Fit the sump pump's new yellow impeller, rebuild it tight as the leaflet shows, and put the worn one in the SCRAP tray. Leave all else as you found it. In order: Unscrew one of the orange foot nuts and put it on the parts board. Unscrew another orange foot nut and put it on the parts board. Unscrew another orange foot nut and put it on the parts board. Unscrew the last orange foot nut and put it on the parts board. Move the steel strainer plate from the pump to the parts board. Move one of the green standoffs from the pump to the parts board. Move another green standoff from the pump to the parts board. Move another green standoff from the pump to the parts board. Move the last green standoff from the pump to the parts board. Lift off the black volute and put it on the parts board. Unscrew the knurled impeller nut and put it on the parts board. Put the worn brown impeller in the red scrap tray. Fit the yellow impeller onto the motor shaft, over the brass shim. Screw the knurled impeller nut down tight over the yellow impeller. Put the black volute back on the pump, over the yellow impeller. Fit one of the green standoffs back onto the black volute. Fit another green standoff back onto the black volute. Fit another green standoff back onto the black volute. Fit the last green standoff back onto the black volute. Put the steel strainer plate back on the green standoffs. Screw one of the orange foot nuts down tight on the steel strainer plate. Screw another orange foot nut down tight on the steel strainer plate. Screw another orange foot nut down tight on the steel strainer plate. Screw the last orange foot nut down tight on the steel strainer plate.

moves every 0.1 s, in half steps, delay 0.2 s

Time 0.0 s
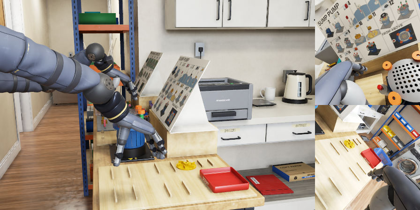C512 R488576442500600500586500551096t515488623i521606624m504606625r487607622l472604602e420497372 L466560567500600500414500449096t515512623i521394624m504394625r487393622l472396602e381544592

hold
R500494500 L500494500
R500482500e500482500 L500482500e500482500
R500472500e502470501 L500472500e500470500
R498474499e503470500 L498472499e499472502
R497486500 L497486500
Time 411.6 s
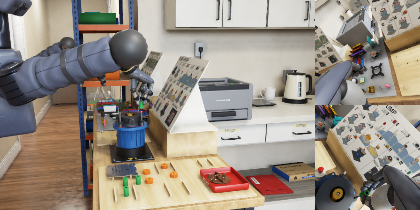C512 R487558537499600502580500560005t514535625i524554626m506557625r490543556l478542551e485506442 L423553627500600500415500448096t515512623i521394624m504394625r487393622l472396602e332538638

R498500499
hold
R501504498503502500500
R503508500506502502500
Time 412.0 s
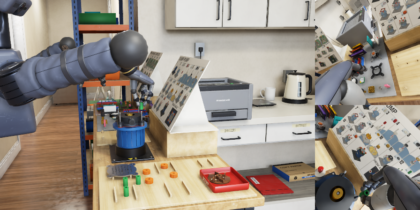C512 R486558537499600502580500561005t514535625i524554626m506557625r490543556l478542551e485506442 L423553627500600500415500448096t515512623i521394624m504394625r487393622l472396602e332538638

R503510500
R500508500
R500508500
R500506500
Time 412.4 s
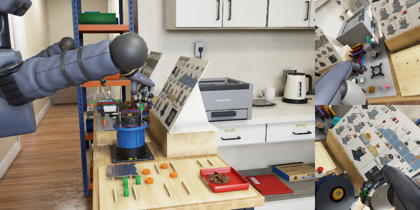C512 R487560537498600505580499560005t514535625i524554626m506557625r490543556l478542551e485508441 L423553627500600500415500448096t515512623i521394624m504394625r487393622l472396602e332538638

R500506500
R498506499
R498504499
hold
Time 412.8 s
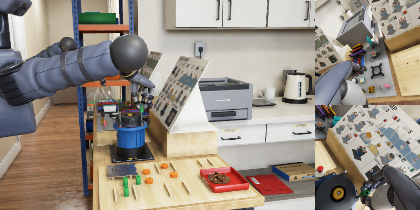C512 R487562537498600504580499560005t514535625i524554626m506557625r490543556l478542551e485509441 L423553627500600500415500448096t515512623i521394624m504394625r487393622l472396602e332538638

hold
R500510500
R500522500
R500526500
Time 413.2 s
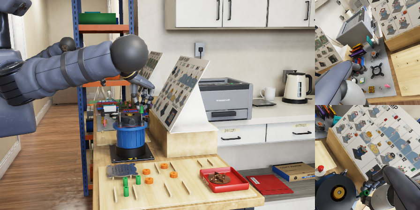C512 R487563537498600504580499560005t514535625i524554626m506557625r490543556l478542551e485509441 L423553627500600500415500448096t515512623i521394624m504394625r487393622l472396602e332538638

R500526500
R500524500
R498522499
R500514500
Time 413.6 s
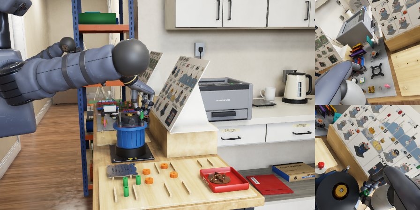C512 R487569537498600504580499560005t514535625i524554626m506557625r490543556l478542551e486512441 L423553627500600500415500448096t515512623i521394624m504394625r487393622l472396602e332538638

hold
R500504500
hold
Rt503509497i498494498m500497499
Rt501503499i499498499m500499499
R500500500t500499500i500501500m500501500
